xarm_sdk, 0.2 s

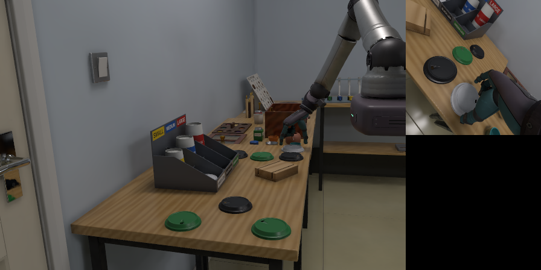R 352 -354 37, 0 0 -100, 94 34 0, 60, tips 15 -5 124, 15 98 125, 6 44 74, -10 40 66, -21 39 60. Base. Camera 229 1168 427, 31 -92 -22, -95 -31 -5
arm.set_servo_cartesian([352.1, -354.3, 37.4, 179.9, 0.0, 110.0])
arm.set_gripper_position(536)
arm.move_thumb(14.9, -4.7, 124.2)
arm.move_index(14.6, 98.0, 125.1)
arm.move_middle(6.1, 43.6, 74.1)
arm.move_ring(-9.6, 40.0, 66.1)
arm.move_little(-21.5, 39.1, 59.6)
base.move(0.0, 0.0, 0.0)

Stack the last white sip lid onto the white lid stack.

arm.set_servo_cartesian([353.3, -354.5, 24.7, 180.0, -0.1, 110.5])
arm.set_gripper_position(538)
arm.move_thumb(15.0, -4.8, 124.1)
arm.move_middle(6.1, 43.4, 73.8)
arm.move_ring(-9.7, 40.1, 65.6)
arm.move_little(-21.7, 39.1, 59.3)
base.move(-0.1, 0.0, 0.0)
